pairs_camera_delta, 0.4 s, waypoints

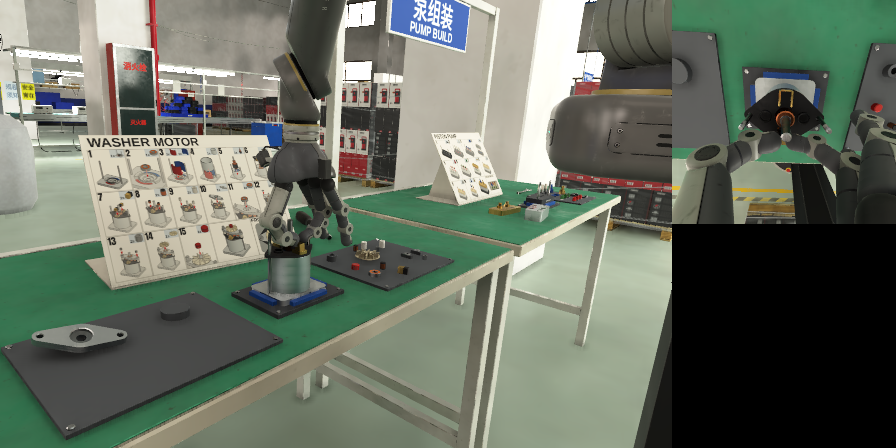R -66 32 798, -4 97 25, 67 -16 73, 4, tips 0 -15 159, 30 95 176, 0 12 160, -30 95 176. Base. Camera 328, 5 -97 -24

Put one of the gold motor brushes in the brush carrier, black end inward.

position x=+1 y=+6 z=+2 rotation rx=-1.4 ry=-0.3 rz=+0.9 grip=-4 thumb thumb_x=+0 thumb_y=+9 thumb_z=-6 index index_x=+0 index_y=+0 index_z=+0 middle middle_x=+0 middle_y=-15 middle_z=-9 ring ring_x=+0 ring_y=+0 ring_z=+0 | base forward=+0 left=+0 turn_left=+0.0
